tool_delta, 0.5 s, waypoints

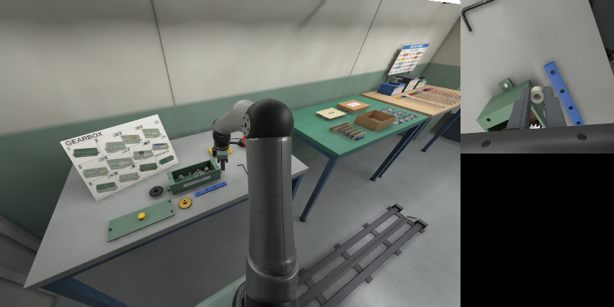R -37 548 588, 0 100 0, 7 0 -100, 16. Base. Camera 651, 0 62 78, 100 0 0

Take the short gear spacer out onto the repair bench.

R552508564500500500484
